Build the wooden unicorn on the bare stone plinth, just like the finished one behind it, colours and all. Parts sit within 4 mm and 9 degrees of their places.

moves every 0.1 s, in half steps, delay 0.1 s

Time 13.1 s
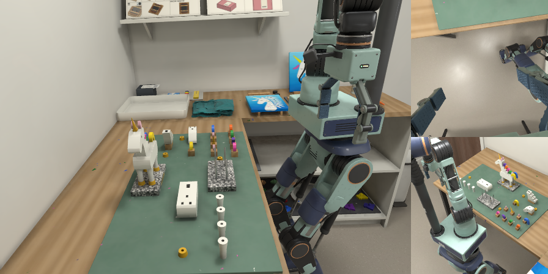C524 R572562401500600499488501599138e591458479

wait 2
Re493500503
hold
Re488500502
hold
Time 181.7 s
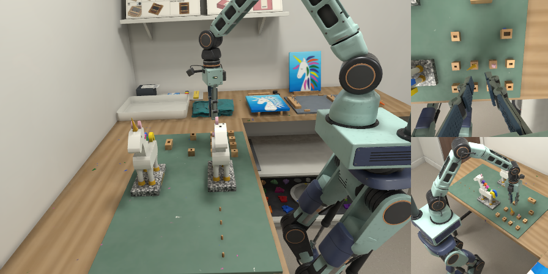C524 R502595523500600500489500599027e558472482

R499552539501520502500
R499552526503514501500
R500554513
R500556504500502500500
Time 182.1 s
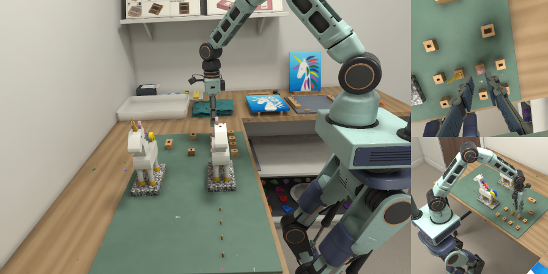C524 R501607529499600501501499600027e553479487

R500552500
R500542500
R500528500
hold
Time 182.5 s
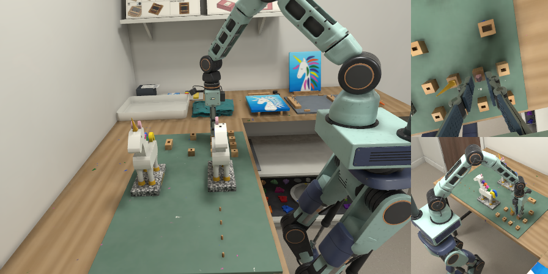C524 R501616529500600500501500600027e549484490

R500502500
hold
hold
R500500500500500500481
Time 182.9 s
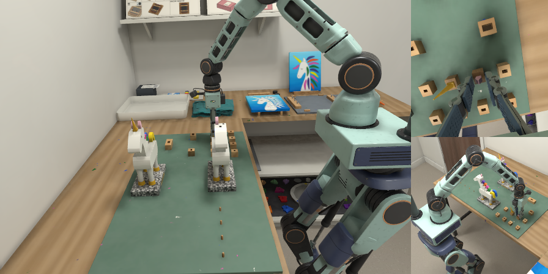C524 R501616529499600500501500600027e549484490

hold
hold
hold
hold
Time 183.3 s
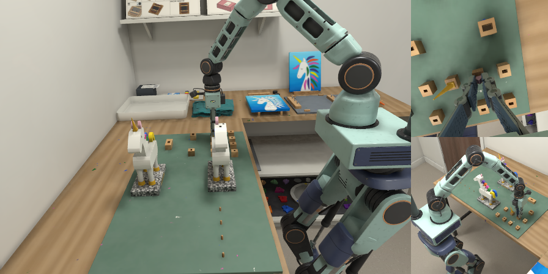C524 R501616529499600500501500600012e549484490

hold
R500496500
R500484500
R501470497
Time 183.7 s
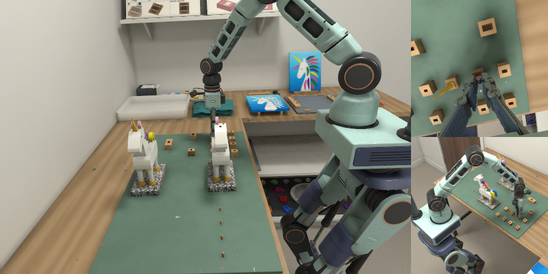C524 R501614529499600500501500600011e549483490

R500458489
R502452478
R503448463
R503446450
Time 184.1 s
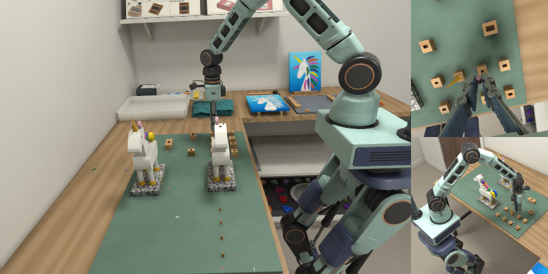C524 R502605524499600501501499600011e554476485

R505442434
R506440423
R507440416
R507442416
